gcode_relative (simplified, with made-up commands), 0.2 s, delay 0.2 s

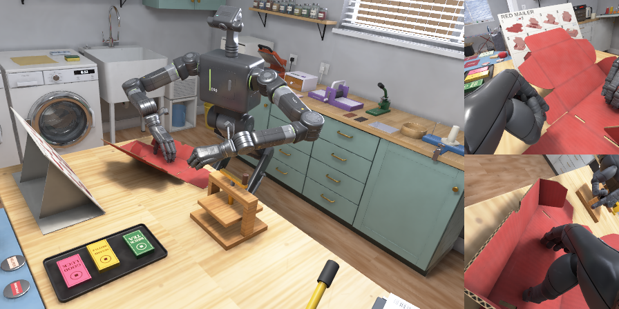R 458 -33 796, 11 1 -99, 2 100 1, 85, tips 15 -5 124, 21 96 125, 4 95 125, -12 97 122, -28 97 106. L 533 178 865, 6 -60 -80, -87 36 -34, 0, tips 21 -44 80, 17 -48 125, 6 -44 74, -10 -40 66, -22 -39 59. Base. Camera 1471 888 1522, -77 -44 -46, -53 84 10

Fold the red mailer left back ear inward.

T1 G91 G1 X0.4 Y0.2 Z-0.2 A0.0 B0.0 C0.0 S69.9
T2 G91 G1 X28.8 Y-4.0 Z-16.6 A-0.4 B0.2 C2.4 S0.0
